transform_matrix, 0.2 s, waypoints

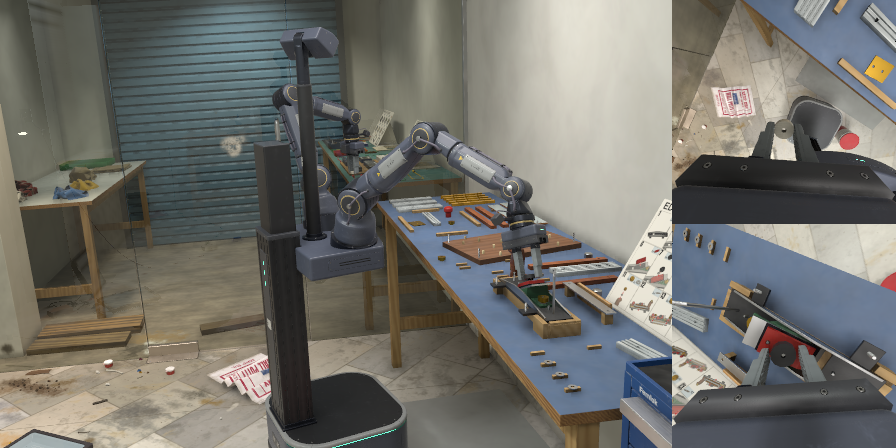R 276 -796 952, -11 -41 -91, -30 88 -36, 41. L 300 394 1074, 1 1 -100, 24 -97 0, 26. Base. Camera -735 -2073 1499, 35 91 -24, 93 -37 -6
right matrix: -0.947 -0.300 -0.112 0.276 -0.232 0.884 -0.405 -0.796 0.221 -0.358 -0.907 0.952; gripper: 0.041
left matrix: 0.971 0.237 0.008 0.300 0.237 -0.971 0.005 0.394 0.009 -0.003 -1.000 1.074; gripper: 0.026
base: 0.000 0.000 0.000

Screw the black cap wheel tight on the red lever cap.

right matrix: -0.682 -0.723 -0.116 0.275 -0.630 0.660 -0.408 -0.796 0.371 -0.205 -0.905 0.953
left matrix: 0.971 0.237 0.008 0.300 0.237 -0.971 0.005 0.393 0.009 -0.003 -1.000 1.074; gripper: 0.000
